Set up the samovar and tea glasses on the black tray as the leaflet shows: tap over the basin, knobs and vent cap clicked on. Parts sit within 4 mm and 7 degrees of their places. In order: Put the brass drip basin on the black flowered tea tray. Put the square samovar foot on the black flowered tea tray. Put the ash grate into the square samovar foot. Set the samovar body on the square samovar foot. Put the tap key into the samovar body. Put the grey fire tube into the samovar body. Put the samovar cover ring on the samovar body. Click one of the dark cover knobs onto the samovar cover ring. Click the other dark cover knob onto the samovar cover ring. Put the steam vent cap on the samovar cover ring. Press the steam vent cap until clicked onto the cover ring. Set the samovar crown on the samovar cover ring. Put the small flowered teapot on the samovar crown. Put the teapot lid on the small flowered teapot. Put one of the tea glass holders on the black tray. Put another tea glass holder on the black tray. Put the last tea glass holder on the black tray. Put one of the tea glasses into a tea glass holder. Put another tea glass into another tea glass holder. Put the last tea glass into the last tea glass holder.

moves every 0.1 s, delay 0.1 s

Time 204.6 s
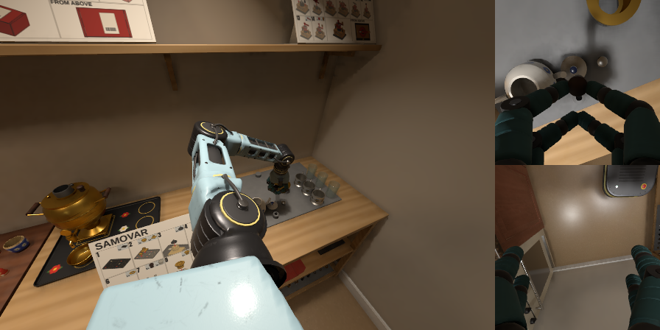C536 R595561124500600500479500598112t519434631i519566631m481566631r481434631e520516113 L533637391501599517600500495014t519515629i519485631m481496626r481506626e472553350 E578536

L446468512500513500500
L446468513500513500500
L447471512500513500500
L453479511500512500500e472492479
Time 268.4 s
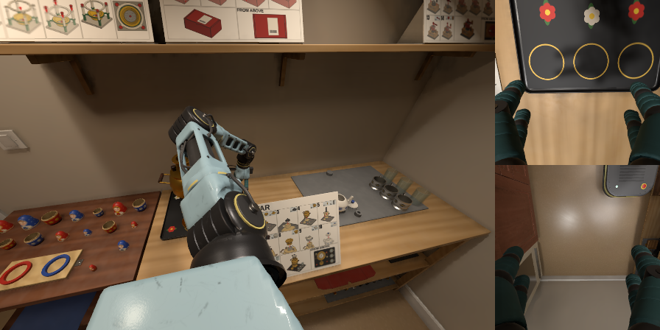C536 R595561124500600500479500598112t519434631i519566631m481566631r481434631e520516113 L490642397485599498482500598112t518564631i519436631m481436632r481564631e466543346 E578536

hold
B504500499
B512499497
B521498495
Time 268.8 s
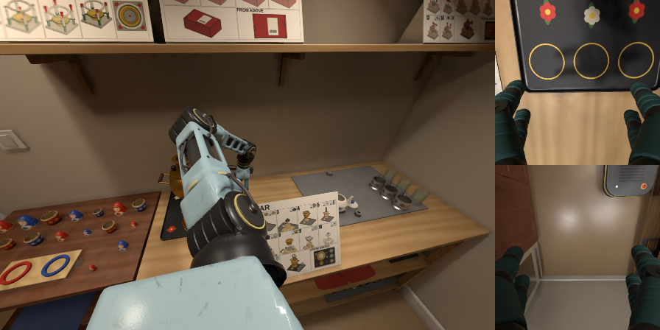C536 R595561124500600500479500598112t519434631i519566631m481566631r481434631e520516113 L491642397485599497482500598112t518564631i519436631m481436632r481564631e466543346 E578536

B528497493
B536496492
B543495490
B548495488
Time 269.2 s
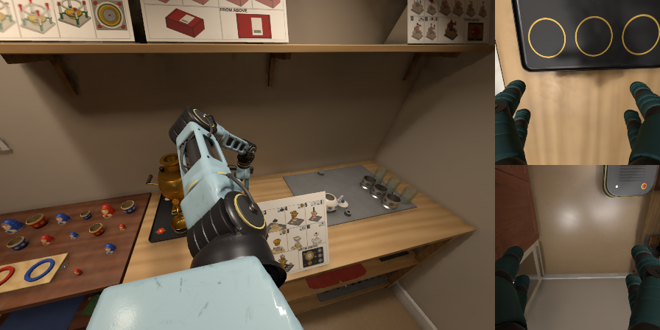C536 R595561124500600500479500598112t519434631i519566631m481566631r481434631e521516113 L491642397485599497482500598112t518564631i519436631m481436632r481564631e467543346 E578536

B553494487
B557494487
B560494486
B562493485
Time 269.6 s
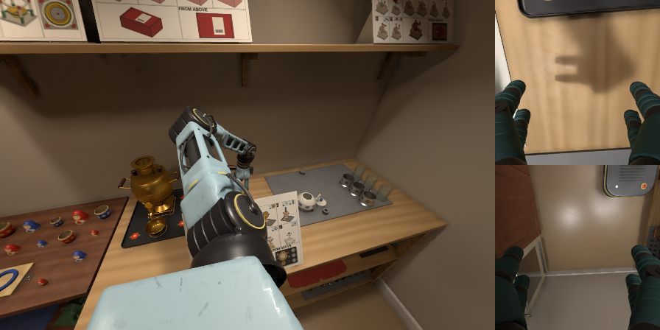C536 R595561124500600500479500598112t519434631i519566631m481566631r481434631e523516113 L491642397485599497482500598112t518564631i519436631m481436632r481564631e470543346 E578536

B562493485
B562493485
B560493485
B557494486
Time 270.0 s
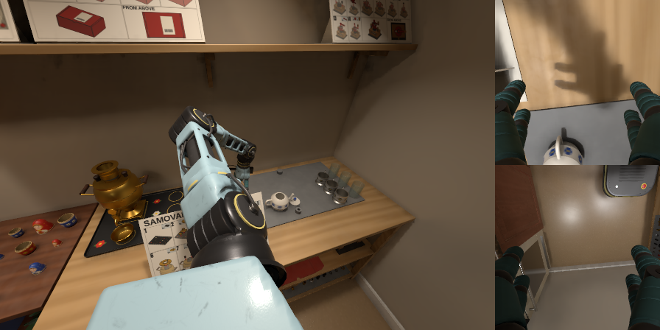C536 R595561124500600500479500598112t519434631i519566631m481566631r481434631e522516113 L490642397485599497482500598112t518564631i519436631m481436632r481564631e470543346 E578536

B553494487
B548495489
B542496490
B535496491
